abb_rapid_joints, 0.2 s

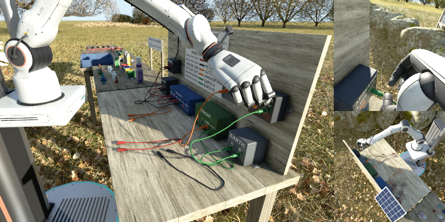R joints 14 36 86 127 -26 -62, 834 -244 255, 46 8 -89, 36 -93 10, 8, tips 24 46 154, 25 89 157, 9 62 105, -14 57 94, -30 55 85. Torso joints 591. Base. Camera 520 -806 495, 6 91 -42, 100 -7 0
MoveAbsJ [14.2,35.7,85.8,126.9,-26.2,-61.8], vmax, fine, tool0;
g_MoveTo 8.4;
Set_thumb [24.5,45.5,154.3];
Set_index [24.7,88.7,157.0];
Set_middle [8.9,61.7,105.0];
Set_ring [-13.8,57.3,93.6];
Set_little [-30.1,55.4,84.7];
Set_torso [590.7];
Set_base [0.0,0.0,0.0];

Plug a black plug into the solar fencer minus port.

MoveAbsJ [14.8,32.7,91.9,109.3,-22.1,-48.2], vmax, fine, tool0;
g_MoveTo 7.8;
Set_thumb [24.8,45.4,154.3];
Set_index [24.8,88.6,156.0];
Set_middle [8.7,61.4,105.0];
Set_ring [-13.8,57.4,93.3];
Set_little [-29.7,55.4,84.7];
Set_base [-0.2,0.0,0.0];
